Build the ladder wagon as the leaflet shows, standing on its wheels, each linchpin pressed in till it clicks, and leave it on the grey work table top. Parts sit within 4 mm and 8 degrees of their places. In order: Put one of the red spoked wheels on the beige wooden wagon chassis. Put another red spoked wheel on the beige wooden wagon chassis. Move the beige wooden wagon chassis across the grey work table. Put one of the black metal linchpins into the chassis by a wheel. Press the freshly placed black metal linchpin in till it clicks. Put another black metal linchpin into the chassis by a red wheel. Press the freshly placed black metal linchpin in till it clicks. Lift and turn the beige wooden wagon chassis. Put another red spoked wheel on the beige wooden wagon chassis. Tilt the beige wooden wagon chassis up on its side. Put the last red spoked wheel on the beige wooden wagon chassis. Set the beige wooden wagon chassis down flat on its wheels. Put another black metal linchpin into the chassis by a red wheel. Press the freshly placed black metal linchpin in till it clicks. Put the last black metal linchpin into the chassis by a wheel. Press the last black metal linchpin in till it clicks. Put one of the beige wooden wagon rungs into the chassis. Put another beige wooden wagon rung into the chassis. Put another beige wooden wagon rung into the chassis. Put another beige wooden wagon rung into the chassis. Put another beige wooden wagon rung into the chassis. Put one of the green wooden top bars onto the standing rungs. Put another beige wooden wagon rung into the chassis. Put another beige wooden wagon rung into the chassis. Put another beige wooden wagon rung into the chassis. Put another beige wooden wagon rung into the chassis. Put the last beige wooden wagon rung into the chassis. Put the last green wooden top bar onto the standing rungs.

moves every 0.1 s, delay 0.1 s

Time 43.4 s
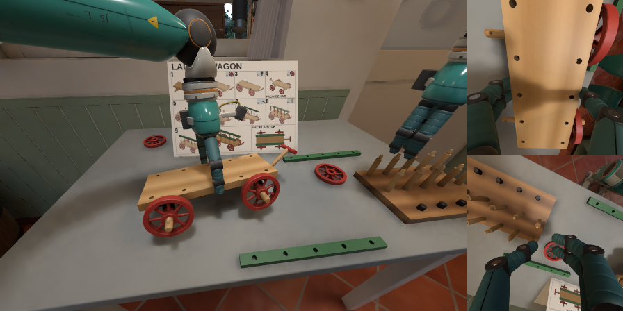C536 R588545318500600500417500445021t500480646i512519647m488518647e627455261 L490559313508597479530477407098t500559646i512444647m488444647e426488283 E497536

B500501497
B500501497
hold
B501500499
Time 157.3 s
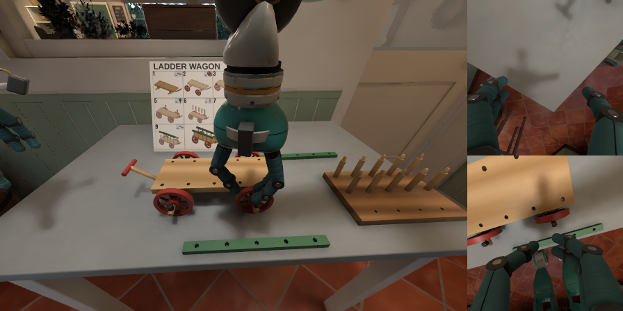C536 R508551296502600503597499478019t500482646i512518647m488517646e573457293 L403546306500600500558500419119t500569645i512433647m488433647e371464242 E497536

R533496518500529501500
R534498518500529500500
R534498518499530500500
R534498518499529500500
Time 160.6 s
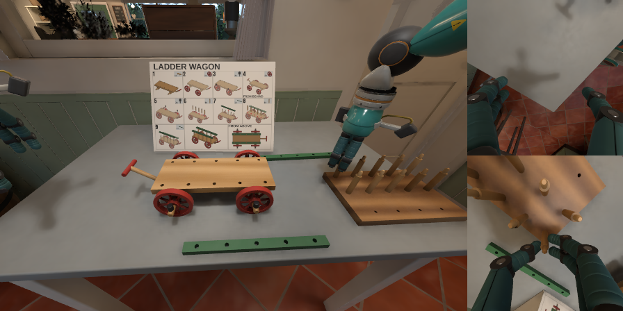C536 R569564330500600500434500425008t500487646i512512647m488512647e607464280 L403546306500600500558500419119t500569645i512433647m488433647e371464242 E497536

Rm500495500
Rm500495500
Rt500506498i500494498m500499499
Rt500510497i500491497m500497498
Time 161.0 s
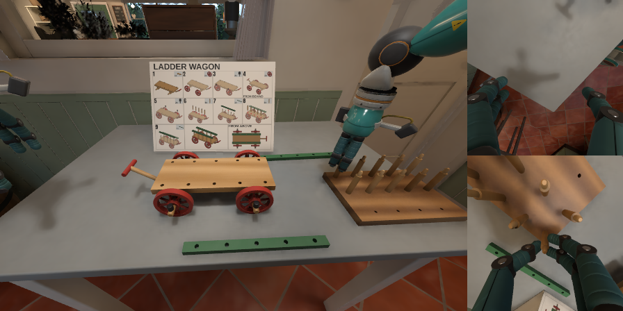C536 R569564330500600500434500425004t500487646i512512648m488506647e607464280 L403546306500600500558500419119t500569645i512433647m488433647e371464242 E497536

Rt500512495i500489496m500496497
R500499500t500510496
R500490500i500487495
R498478500500498500500
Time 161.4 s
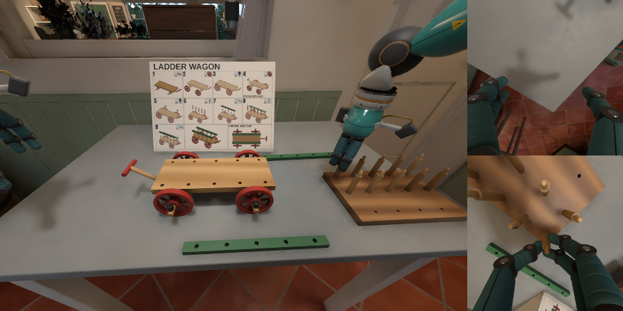C536 R569564330500600500434500425000t500491645i512512648m488503644e607464280 L403546306500600500558500419119t500569645i512433647m488433647e371464242 E497536

R491466499499494500500
R482461497499491500500
R469468494499490500500
R456481491498490500500
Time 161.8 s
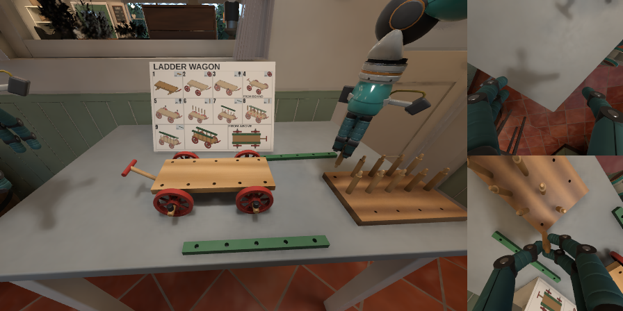C536 R565551329500600500440500420000t500491645i512512648m488502644e608457279 L403546306500600500558500419119t500569645i512433647m488433647e371464242 E497536

R450490491498490499500e473493516
R449495491499490499500e469495517
R448496490499491500500e468499516
R448496490499491501500e467500514
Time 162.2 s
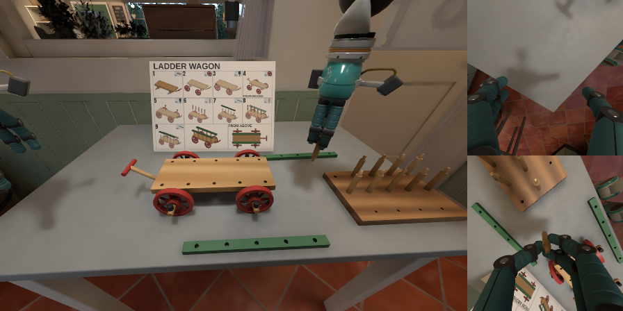C536 R544545325501600498453499411000t500491645i512512648m488502644e597453285 L403546305500600500558500419119t500569645i512433647m488433647e371464242 E497536

R448497490499491500500
R448496490499491500500
R448497490499491500500
R449497490499491500500
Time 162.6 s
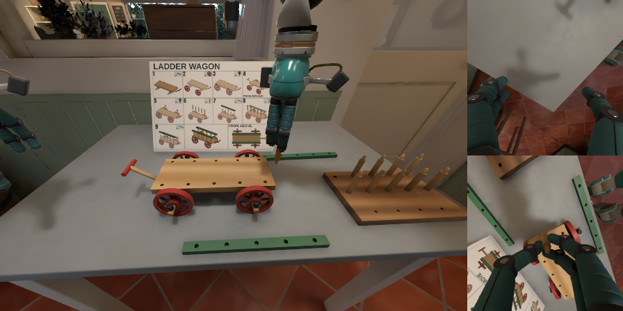C536 R521543320502600497466497406000t500491645i512512648m488502644e582454291 L403546306500600500558500419119t500569645i512433647m488433647e371464242 E497536

R449496490499491500500
R449496490499491501500
R448497490499491501500
R448497491499491500500
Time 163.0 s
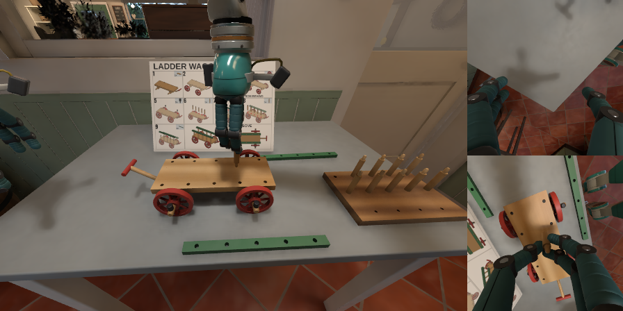C536 R499542315503600495480496402000t500491645i512512648m488502644e563456294 L403546306500600500558500419119t500569645i512433647m488433647e371464242 E497536

R449496490499491500500
R449497490500491500500
R451501491500491500500
R455506491499491500500
